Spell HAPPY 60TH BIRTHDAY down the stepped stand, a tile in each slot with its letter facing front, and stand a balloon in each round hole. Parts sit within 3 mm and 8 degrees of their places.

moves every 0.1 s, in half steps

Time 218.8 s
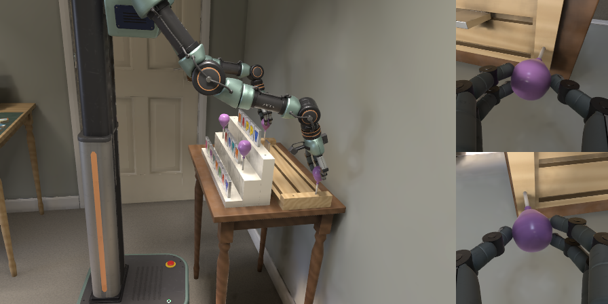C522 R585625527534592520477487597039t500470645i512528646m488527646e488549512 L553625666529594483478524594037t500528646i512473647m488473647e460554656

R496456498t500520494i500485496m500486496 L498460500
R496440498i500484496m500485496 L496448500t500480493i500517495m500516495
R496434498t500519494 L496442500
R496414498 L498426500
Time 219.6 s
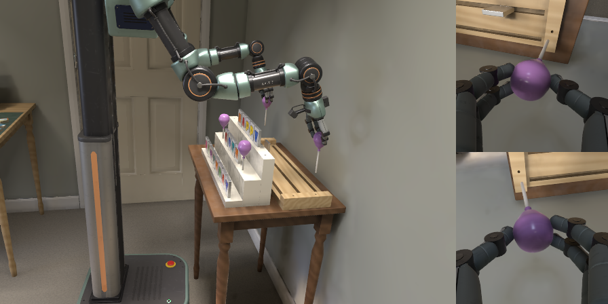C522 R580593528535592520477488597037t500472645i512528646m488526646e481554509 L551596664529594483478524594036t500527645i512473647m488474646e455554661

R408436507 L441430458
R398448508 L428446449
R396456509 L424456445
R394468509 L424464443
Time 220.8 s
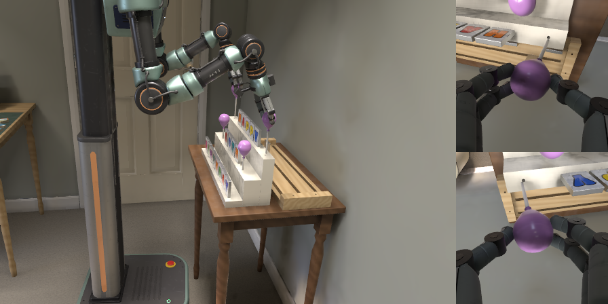C522 R538582531534592520477487597037t500472645i512528646m488526646e448565510 L514581637529594483478524594036t500527645i512473647m488474646e426564650

hold
hold
hold
R494500503 L498500496
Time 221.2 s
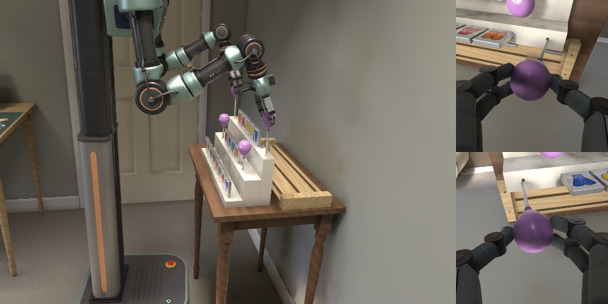C522 R538582531534592520477487597037t500472645i512528646m488526646e448565510 L513582637529594483478524594036t500527645i512473647m488474646e426563650

R492500505 L498502496
R494500505 L498504498
R496502502 L498504498
R498504500 L498504498
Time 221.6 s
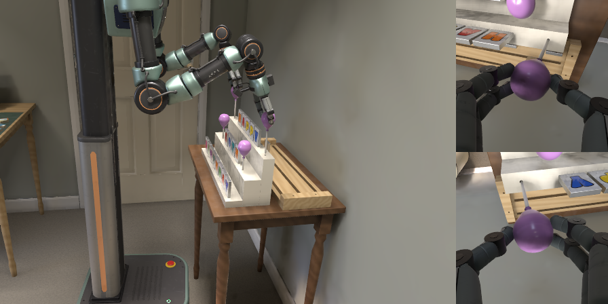C522 R537582532534592520477487597037t500472645i512528646m488526646e447565512 L513583637529594483478524594036t500527645i512473647m488474646e425564649

R498504498 L498504500
R498504498 L498506500
R498504498 L496506500
R498506500 L496504498
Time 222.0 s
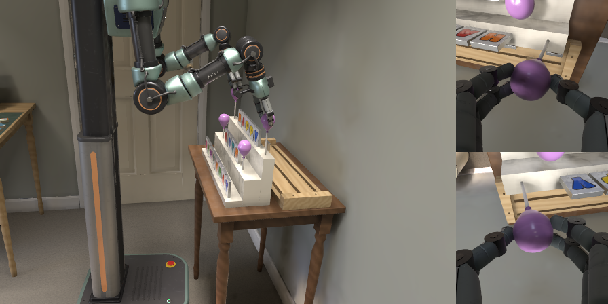C522 R537584532534592520477487597037t500472645i512528646m488526646e447565512 L513584637529594483478524594036t500527645i512473647m488474646e425564648

R496506500
R496504500
hold
hold
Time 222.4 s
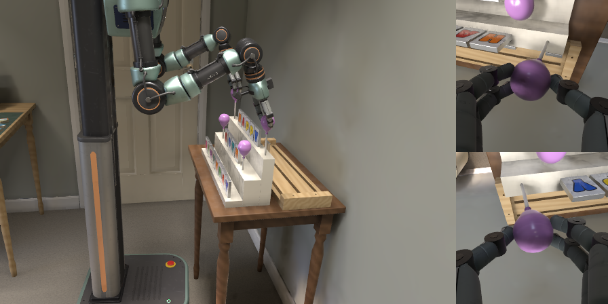C522 R537585532534592520477487597037t500472645i512528646m488526646e446566512 L513585637529594483478524594036t500527645i512473647m488474646e424564648

hold
R499512494504500502500 L500512504496500502500
R501526490508500501500t500514496i500488497m500489497 L501526506494500503500t500485495i500512497m500512497
R499532492t500505499i500496499m500496499 L500534504t500495499i500504499m500504499
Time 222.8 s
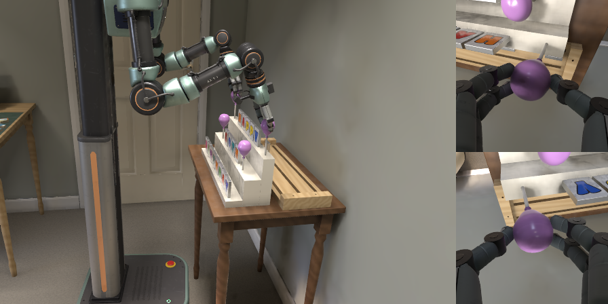C522 R538589531534591523477484596038t500472645i512528646m488526646e445565508 L514589638528594480478526594036t500527645i512473647m488474646e424563650

R498530496t500499500i500501500m500501500 L498530500t500501500i500499500m500499500
R498518498t500498500i500502500m500502500 L498518500t500502500i500498500m500498500
Rt500497500i500503500m500503500 Lt500503500i500497500m500497500
R498498500t500496500i500504500m500504500 Lt500504500i500496500m500496500
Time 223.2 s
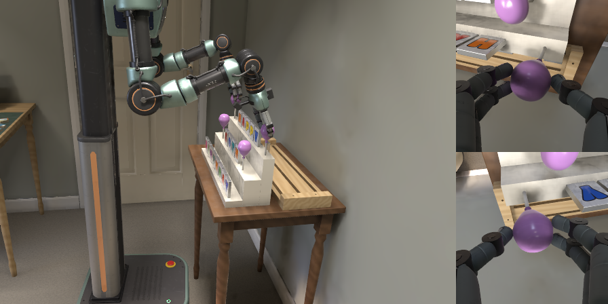C522 R537592531534591523477484596044t500469645i512530646m488529646e444565506 L514592638528594480478527594042t500530645i512470647m488471647e422563650

R498496500t500492500i500508500m500509500 L498496500t500509500i500491500m500491500
R498480500 L498480500
R498460498 L498462500i500495500
R495446492i500502500 L496446504
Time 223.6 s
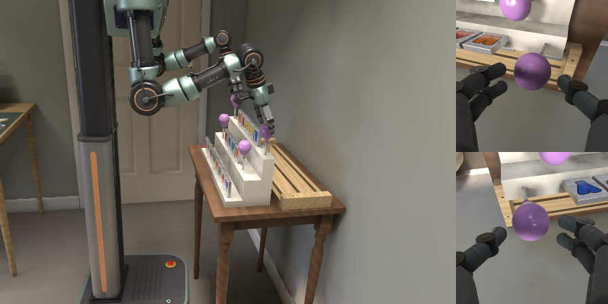C522 R537586531534591523477484596058t500462645i512537646m488537646e445565506 L514587638528594480478526594058t500538645i512463647m488463647e423563651

R494442482 L493438513
R488448461 L487442533
R482462442 L483452552
R479474434 L482462556
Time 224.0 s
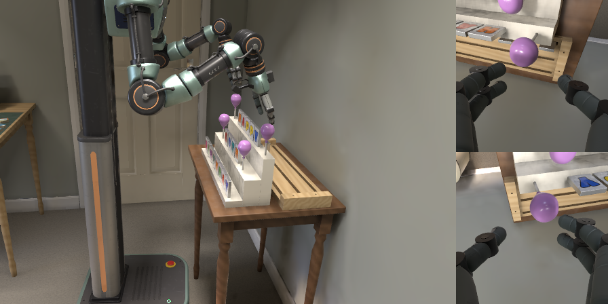C522 R535577521534591523477484596059t500461645i512538646m488537646e448562490 L511576646528594481478526594059t500539645i512463647m488463646e425556670

R479480436 L479468554
R482484440 L481472550
R485484447 L485476546
R488488459 L490482535
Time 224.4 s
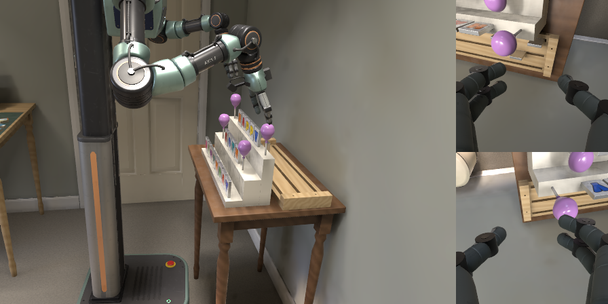C522 R531574509534591523477484596059t500461645i512538646m488537646e446547461 L508570657528594481478526594059t500539645i512463647m488463646e420531696

R494494481 L494490517
R497496494
hold
L498498502
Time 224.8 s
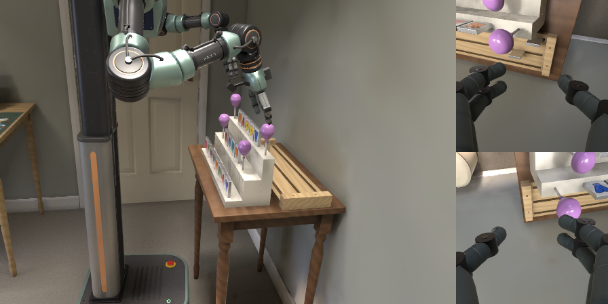C522 R531573508534591523477484596059t500461645i512538646m488537646e446541454 L508570658528594480478527594059t500539645i512463647m488463646e419523701

hold
hold
hold
hold
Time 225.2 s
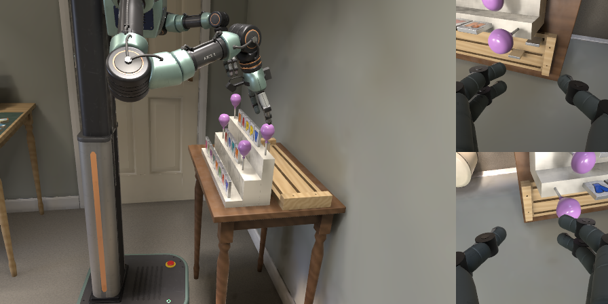C522 R531573508534591523477484596059t500461645i512538646m488537646e446541454 L508570658528594480478526594059t500539645i512463647m488463646e419523702

hold
hold
hold
hold
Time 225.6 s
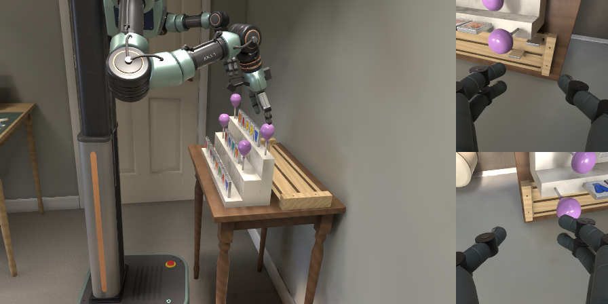C522 R531573508534591523477484596059t500461645i512538646m488537646e446541454 L508570658528594480478526594059t500539645i512463647m488463646e419523702

done
